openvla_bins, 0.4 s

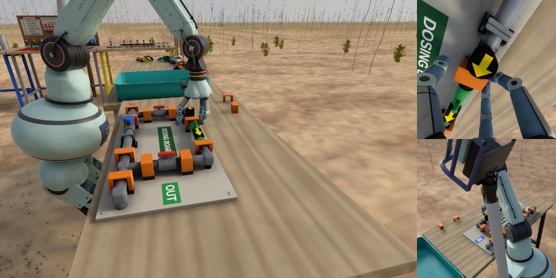R -33 -70 896, 3 91 42, 97 -12 19, 51, tips 0 -80 146, 10 4 147, -9 4 147. Base. Camera 1197, -1 -90 -43

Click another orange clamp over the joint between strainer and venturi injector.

130 105 119 128 126 127 90 128 128 128 127 131 127 129 132 127 128 128 128
